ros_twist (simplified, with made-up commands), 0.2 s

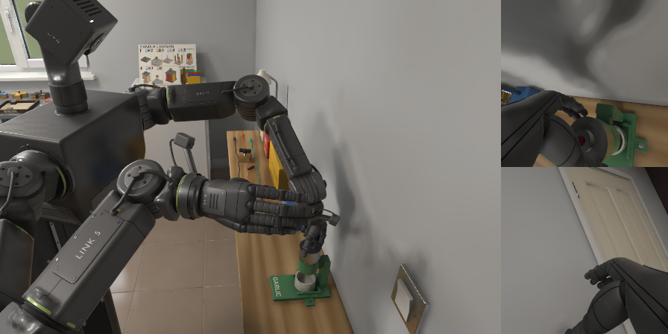R 541 -183 500, 80 54 -24, 60 -71 38, 81, tips 13 -10 103, 18 89 104, 3 90 105, -11 90 102, -24 88 86. L 575 123 140, -11 -29 -95, -34 -89 31, 67, tips 13 1 104, 20 -79 106, 5 -79 105, -9 -34 56, -18 -33 50. Base. Camera 597 -603 791, -22 84 -50, 97 26 1

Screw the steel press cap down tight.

right_twist: {linear: {x: 0.000, y: 0.000, z: 0.000}, angular: {x: 0.00, y: 0.00, z: 0.00}}
right_gripper: {position: 0.081}
right_thumb: {thumb_x: 0.000, thumb_y: 0.000, thumb_z: 0.000}
right_index: {index_x: 0.000, index_y: 0.000, index_z: 0.000}
right_middle: {middle_x: 0.000, middle_y: 0.000, middle_z: 0.000}
right_ring: {ring_x: 0.000, ring_y: 0.000, ring_z: 0.000}
right_little: {little_x: 0.000, little_y: 0.000, little_z: 0.000}
left_twist: {linear: {x: -0.003, y: 0.000, z: -0.001}, angular: {x: -0.02, y: -0.02, z: 1.59}}
left_gripper: {position: 0.067}
left_thumb: {thumb_x: 0.000, thumb_y: 0.000, thumb_z: 0.000}
left_index: {index_x: 0.000, index_y: 0.000, index_z: 0.000}
left_middle: {middle_x: 0.000, middle_y: 0.000, middle_z: 0.000}
left_ring: {ring_x: 0.000, ring_y: 0.000, ring_z: 0.000}
left_little: {little_x: 0.000, little_y: 0.000, little_z: 0.000}
cmd_vel: {linear: {x: 0.000, y: 0.000}, angular: {z: 0.00}}
